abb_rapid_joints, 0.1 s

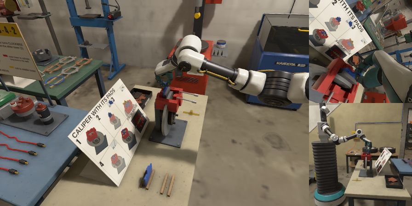R joints 32 50 70 24 -72 1, 487 -674 1060, -11 -27 -96, 92 -38 0, 0, tips 15 38 124, 24 53 125, 7 53 125, -10 43 56, -22 42 51. Torso joints 432. Base. Camera 564 30 1490, -3 -80 -60, -100 6 -4
MoveAbsJ [32.2,49.9,70.3,24.4,-72.3,0.8], vmax, fine, tool0;
g_MoveTo 0.5;
Set_thumb [15.0,37.9,124.2];
Set_index [23.7,53.4,125.4];
Set_middle [6.6,53.3,125.3];
Set_ring [-9.9,43.2,55.7];
Set_little [-21.6,41.7,50.7];
Set_torso [432.5];
Set_base [0.0,0.0,0.0];

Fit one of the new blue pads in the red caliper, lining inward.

MoveAbsJ [31.8,49.6,70.0,24.1,-71.6,0.9], vmax, fine, tool0;
g_MoveTo 0.0;
Set_thumb [15.8,50.9,119.9];
Set_index [22.0,47.8,123.3];
Set_middle [5.5,47.5,121.7];
Set_ring [-10.0,43.4,55.5];
Set_little [-21.1,41.3,51.6];
Set_base [0.1,0.1,0.0];
